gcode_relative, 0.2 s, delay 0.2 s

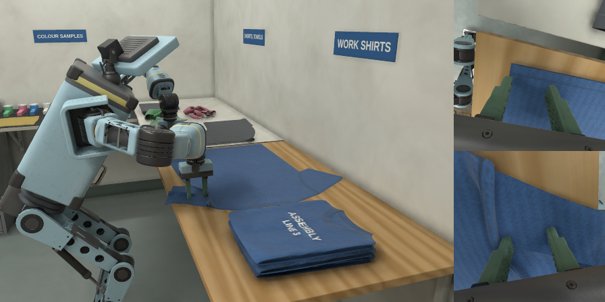R 389 -292 15, 0 1 -100, -100 -2 0, 45. L 386 228 48, 0 -1 -100, 100 1 0, 45. Base. Camera 120 -1558 588, 28 91 -30, 96 -29 -1

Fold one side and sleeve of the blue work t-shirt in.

T1 G91 G1 X8.8 Y-0.6 Z0.0
